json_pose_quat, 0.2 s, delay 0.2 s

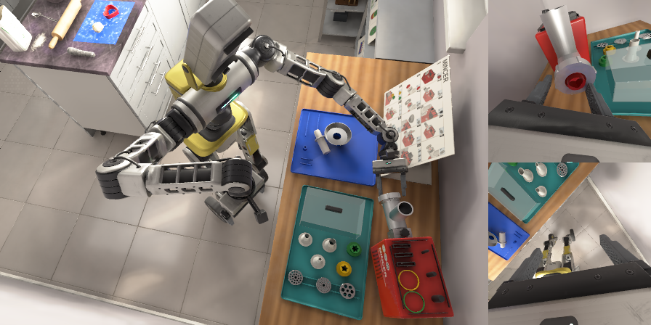R 404 -230 1259, 0 0 -100, 0 -100 0, 110. L 689 202 963, 65 -71 -28, -73 -48 -48, 65. Base. Camera 627 -367 2076, -35 25 -90, 73 68 -9
{"right": {"position": [0.404, -0.230, 1.259], "rotation": [0.000, -1.000, 0.000, 0.000], "gripper": 0.110}, "left": {"position": [0.689, 0.202, 0.963], "rotation": [0.092, 0.622, -0.501, 0.594], "gripper": 0.065}, "base": [0.000, 0.000, 0.000]}

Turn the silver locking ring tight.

{"right": {"position": [0.404, -0.230, 1.260]}, "left": {"position": [0.690, 0.204, 0.965], "rotation": [0.081, 0.618, -0.507, 0.596], "gripper": 0.052}}
